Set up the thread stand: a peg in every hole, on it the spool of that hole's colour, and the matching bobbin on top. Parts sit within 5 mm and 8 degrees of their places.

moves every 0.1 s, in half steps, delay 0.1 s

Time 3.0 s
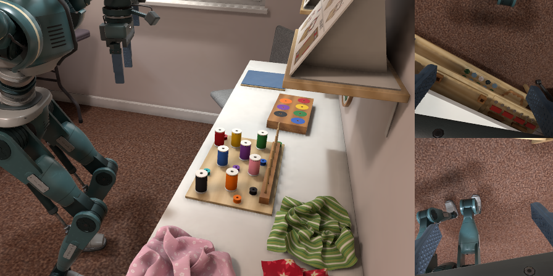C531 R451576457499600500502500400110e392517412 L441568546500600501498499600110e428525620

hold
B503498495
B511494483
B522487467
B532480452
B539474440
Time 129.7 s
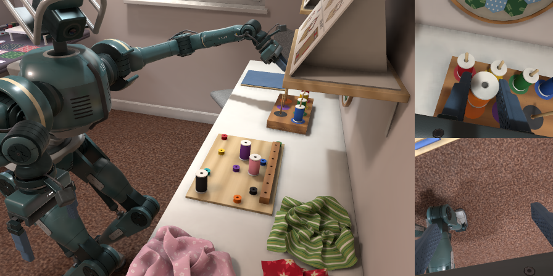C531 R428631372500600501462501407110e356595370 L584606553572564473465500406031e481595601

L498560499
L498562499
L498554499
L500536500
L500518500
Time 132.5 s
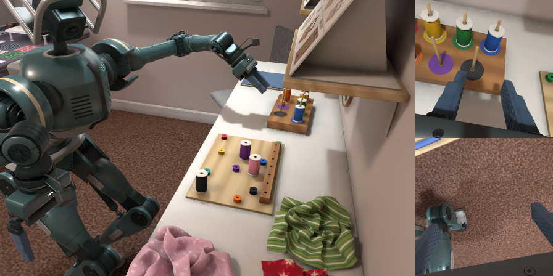C531 R428631372499600501462501407110e356595370 L555612524571564472463500407043e479595603

L450512403
L450514405e541490440
L450514405500502500500
L452512406500504500500
L452512406
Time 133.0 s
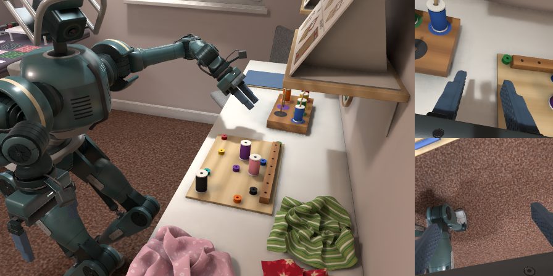C531 R428632372499600501462501407110e356595370 L542615499571564470461500408043e490594589

L452514406
L452514406500502500500
L456516405500504500500e524496409
L464518414e517496417
L478518433
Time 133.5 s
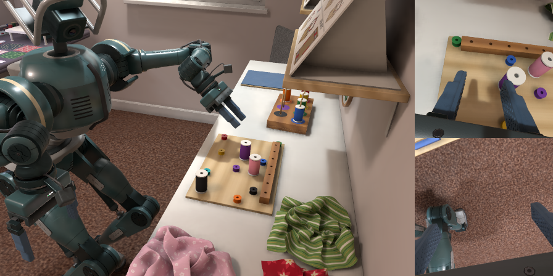C531 R428631372500600501462501407110e356595370 L529619474570564469459500409043e498594566

L493516458
L502508482
L502502494
hold
L500500500
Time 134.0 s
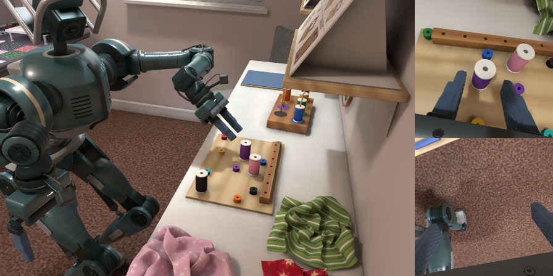C531 R428631372499600501462501407110e356595370 L527622464570564468459500409043e500594556

L503502499
L512510496
L523520489
L529528484
L528528486
L523522489
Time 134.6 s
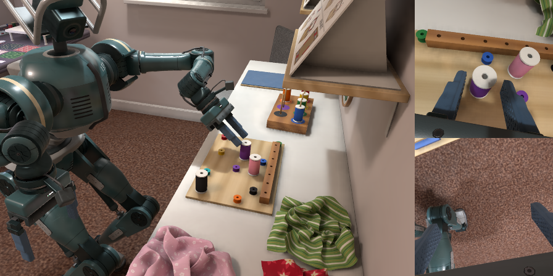C531 R428631372500600501462501407110e356595370 L532626461570564468459500409043e500597554

L517516493
L510510497
hold
L501502498
L501500498500500500484
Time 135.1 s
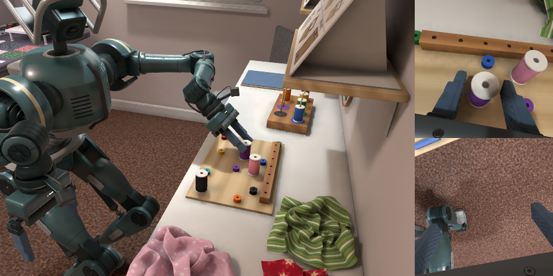C531 R428631372500600501462501407110e356595370 L535629460570564468459500409043e500599553

hold
hold
hold
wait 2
L501486503500500500494
L504468508
